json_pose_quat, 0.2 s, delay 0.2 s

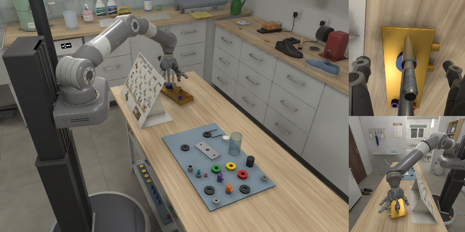R 509 579 67, 0 0 -100, 89 46 0, 150, tips 0 -87 178, 30 123 158, 0 86 179, -30 125 157. Base. Camera 268 -1061 936, 14 81 -57, 99 -17 0
{"arm": {"position": [0.509, 0.579, 0.067], "rotation": [0.002, -0.519, -0.855, 0.000], "gripper": 0.150, "thumb": [0.000, -0.087, 0.178], "index": [0.030, 0.123, 0.158], "middle": [0.000, 0.086, 0.179], "ring": [-0.030, 0.125, 0.157]}, "base": [0.000, 0.000, 0.000]}

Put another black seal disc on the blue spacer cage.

{"arm": {"position": [0.509, 0.578, 0.072], "gripper": 0.152, "thumb": [0.000, -0.092, 0.176], "index": [0.030, 0.125, 0.157], "middle": [0.000, 0.091, 0.178]}}
